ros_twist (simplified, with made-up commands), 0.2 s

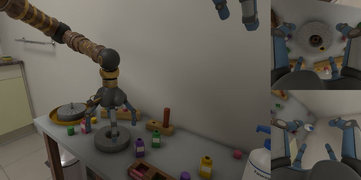R 644 -270 521, 50 -2 -87, 18 -98 13, 120, tips 0 -70 179, 70 0 179, 0 70 179, -70 0 179. L 472 124 85, -1 1 -100, -94 35 1, 173, tips 0 96 179, 96 0 179, 0 -96 179, -96 0 179. Camera 213 -442 469, 53 78 -34, 83 -56 1

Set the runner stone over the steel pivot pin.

right_twist: {linear: {x: -0.002, y: 0.003, z: 0.001}, angular: {x: 0.00, y: 0.00, z: 0.00}}
right_gripper: {position: 0.120}
right_thumb: {thumb_x: 0.000, thumb_y: 0.000, thumb_z: 0.000}
right_index: {index_x: 0.000, index_y: 0.000, index_z: 0.000}
right_middle: {middle_x: 0.000, middle_y: 0.000, middle_z: 0.000}
right_ring: {ring_x: 0.000, ring_y: 0.000, ring_z: 0.000}
left_twist: {linear: {x: 0.000, y: 0.001, z: -0.023}, angular: {x: 0.00, y: 0.00, z: 0.00}}
left_gripper: {position: 0.173}
left_thumb: {thumb_x: 0.000, thumb_y: 0.000, thumb_z: 0.000}
left_index: {index_x: 0.000, index_y: 0.000, index_z: 0.000}
left_middle: {middle_x: 0.000, middle_y: 0.000, middle_z: 0.000}
left_ring: {ring_x: 0.000, ring_y: 0.000, ring_z: 0.000}
